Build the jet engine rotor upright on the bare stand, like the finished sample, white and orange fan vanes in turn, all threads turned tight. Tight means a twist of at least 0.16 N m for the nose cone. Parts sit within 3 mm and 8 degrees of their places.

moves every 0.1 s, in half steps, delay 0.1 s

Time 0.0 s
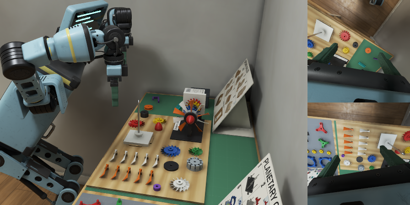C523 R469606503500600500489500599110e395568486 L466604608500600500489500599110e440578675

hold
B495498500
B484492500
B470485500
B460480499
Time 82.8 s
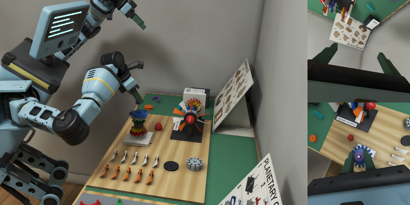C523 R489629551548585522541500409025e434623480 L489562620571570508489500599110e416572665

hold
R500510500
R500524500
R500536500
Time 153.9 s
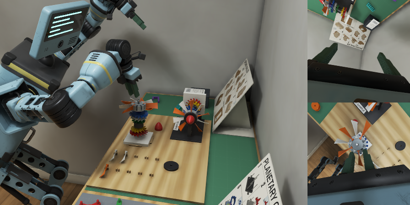C523 R483618544524594525574498433030e429605478 L489562621571570508489500599110e416572665

R485500436500480500500
R489518452500486500500
R493524470500490500500
R496522478499492502500e481508481
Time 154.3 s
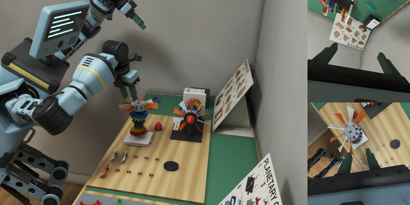C523 R480619532521594528582499443038e423608471 L489562620571570508489500599110e416572665

R493538474499488502500
R491560464500482500500
R490584459500478500500
R490594463500476500500
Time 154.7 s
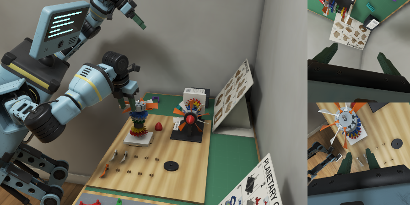C523 R478629525517594530588499452038e418613466 L489562621571570508489500599110e416572665

R491600469502476501500
R492600471502476501500
R491598473499476502500
R494590477499478502500
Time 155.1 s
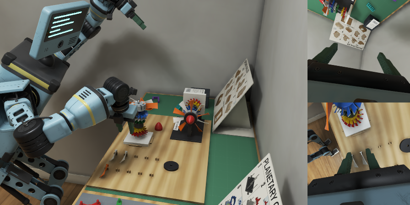C523 R476653518510594533596500471038e409623459 L489562620571570508489500599110e416572665

R495568484500484500500
R497542489500490500500
R498520495500494500500
hold
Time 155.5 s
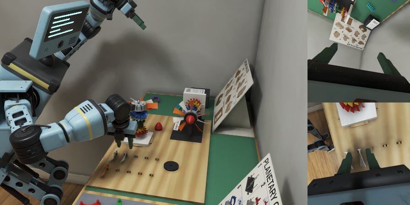C523 R475664515507594534598500480038e407626458 L489562620571570508489500599110e416572665

hold
hold
R501506507500500500481e504496502
R503512513500502500500e504494502
R503518515
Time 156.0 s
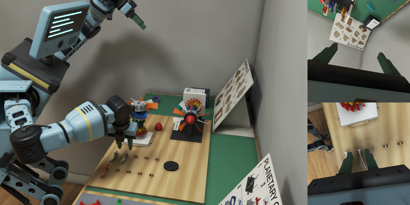C523 R475665516507594534598500480026e407626458 L489562620571570508489500599110e416572665

R503522515
R502524510
R502518505
R501510503
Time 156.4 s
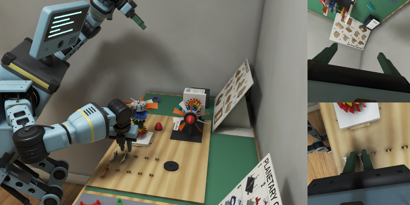C523 R476669519507594533598500479019e408627458 L489562620571570508489500599110e416572665

hold
hold
R500500500500500500481
hold
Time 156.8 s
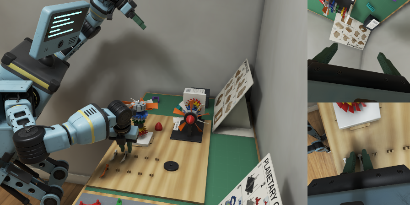C523 R476670519507594534598500479018e409627458 L489562620571570508489500599110e416572665

hold
hold
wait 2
R500486500
R500468500
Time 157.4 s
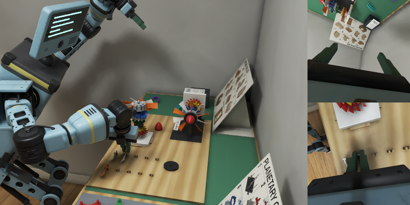C523 R476670519507594534598500479008e409627458 L489562620571570508489500599110e416572665

R502442505
R503420511
R508406520
R510404525
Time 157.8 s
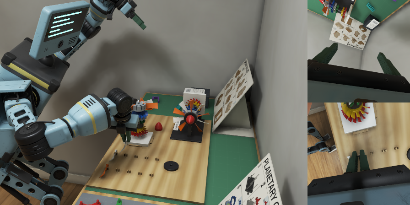C523 R477653521507594534598500479008e412623461 L489562620571570508489500599110e416572665

R512406533e539462529 Le501500498
R514408539
R517414549
R521422560
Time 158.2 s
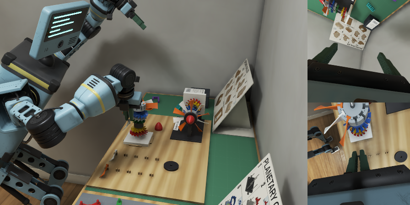C523 R479636528507594534598500479008e419617466 L489562620571570508489500599110e416572665

R525436569500498500500
R526448572
R522470558
R515490541
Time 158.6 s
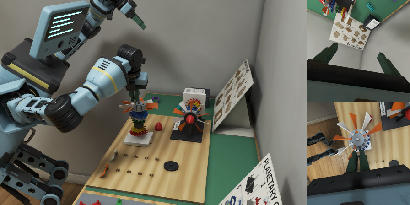C523 R485623542506594534598500480008e430609478 L489562621571570508489500599110e416572665

R508510520
R504522506
R500518500
R500508500
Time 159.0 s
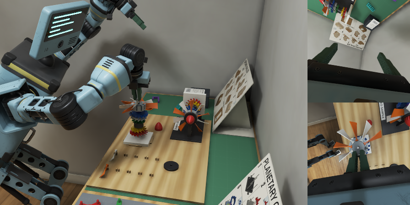C523 R486625546507594534598500480008e433609482 L489562620571570508489500599110e416572665

hold
hold
R500502500500502500500
R500506500499504502500e496494498
R500508500501504503500
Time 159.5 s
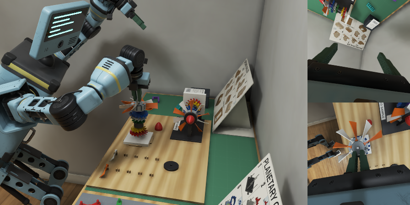C523 R486626546507594533598500479008e433610481 L489562620571570508489500599110e416572665

R500506500
R500508500500502500500
R500510500
R500510500500504500500
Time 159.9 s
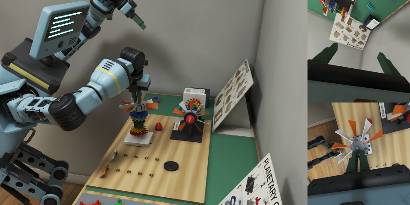C523 R486628546507594534597501477008e432610481 L489562620571570508489500599110e416572665

R500508500500508500500
R497506501500518500500
R496506500500528500500
R495504502500532500500
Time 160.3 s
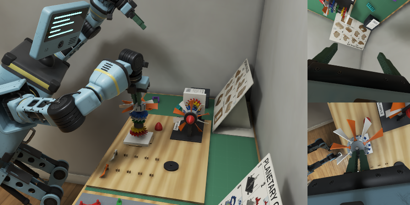C523 R486630546511594532594501465008e431610479 L489562620571570508489500599110e416572665

R496502503500534500500
R496502503500536500500
R496502503500536500500
R495502502500534500500
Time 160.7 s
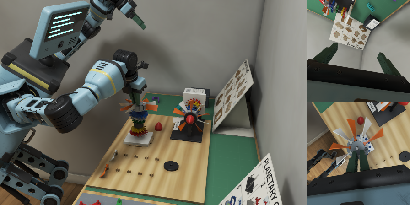C523 R485630547518594529583501444008e430610478 L489562620571570508489500599110e416572665

R496500503500534500500
R496500503500532500500
R496500503500526500500
R499500502500518500510
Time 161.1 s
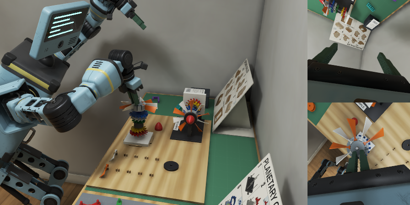C523 R484630547525594524567501426008e429609477 L489562620571570508489500599110e416572665

R499498502500510500509
hold
R500500500
hold
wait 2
